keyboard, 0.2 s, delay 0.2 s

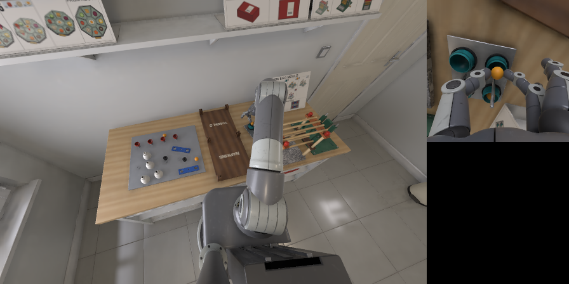R 309 855 736, 1 100 0, -54 0 84, 24, tips 0 -26 176, 30 95 176, 0 21 178, -30 95 176. Base. Head -5 57. Camera 923, 0 84 54, 100 0 0

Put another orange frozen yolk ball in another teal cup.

> a3 r17 s3 z10 thumb 0 -4 0 middle 0 3 1
